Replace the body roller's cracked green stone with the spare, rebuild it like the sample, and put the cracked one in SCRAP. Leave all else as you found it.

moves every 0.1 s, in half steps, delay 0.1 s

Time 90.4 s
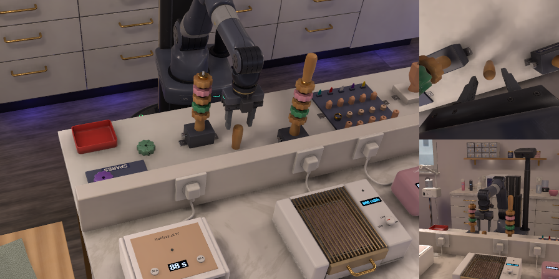C542 R541762551500600500596500528056e517693632

R500552502
R498544502
R498536502
R498526502
R500514502
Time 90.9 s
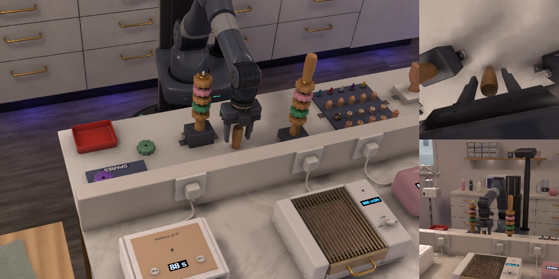C542 R541775552500600500596500528056e517695630

hold
hold
R498496500500500500460
R498496500500500500460
R498498502500500500460
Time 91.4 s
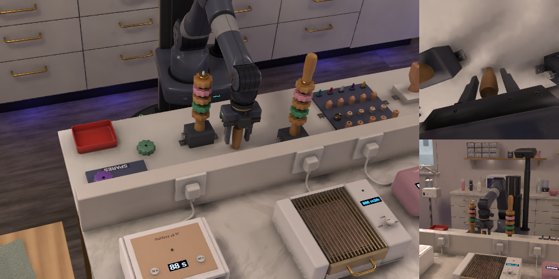C542 R541776551500600500596500528047e517695630

R498498502500500500460
R498498502498500500466
hold
hold
hold
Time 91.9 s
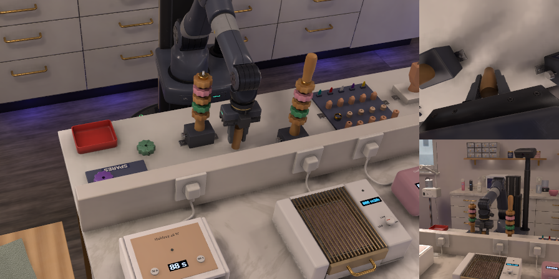C542 R541776552500600500596500528030e517695630

R500496500
R500490500e500492498
R498480502e500480498
R498468502e500470500
R498458502e500464500
R500450502e500460500
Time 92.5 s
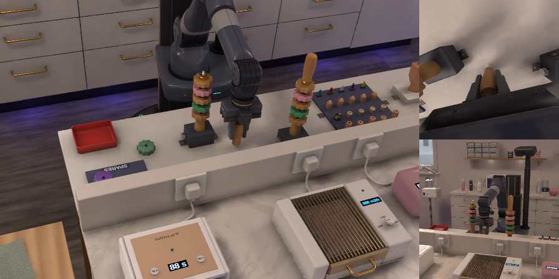C542 R541771552500600500596500528030e517691630

R500448502e500458500
R498456502e500460498
R498460500e500462498
R498460500e500462498
R498460502e500460498
